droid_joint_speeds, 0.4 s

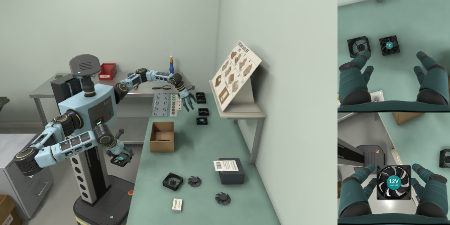R joints 90 74 -78 126 -66 78 -128, 379 -167 945, 0 47 -88, 100 0 0, 76, tips 19 -46 131, 19 46 131, -19 46 132, -19 -46 132. L joints 48 96 -41 107 -97 66 -65, 495 491 940, 52 9 -85, 18 -98 1, 94, tips 19 55 131, 19 -55 131, -19 -56 131, -19 55 131. Torso joints 589. Base. Camera 1017 -861 1698, -40 77 -49, 89 45 -3

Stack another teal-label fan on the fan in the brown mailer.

[0.00, 0.01, 0.00, 0.01, 0.00, 0.00, 0.00, 0.32, 0.000, 0.000, 0.000, 0.000, 0.000, 0.000, 0.000, 0.000, 0.000, 0.000, 0.000, 0.000, -0.11, -0.30, -0.03, -0.27, -0.47, -0.03, 0.37, 0.16, 0.000, 0.000, 0.000, 0.000, 0.000, 0.000, 0.000, 0.000, 0.000, 0.000, 0.000, 0.000, 0.000, 0.000, 0.000, 0.000]
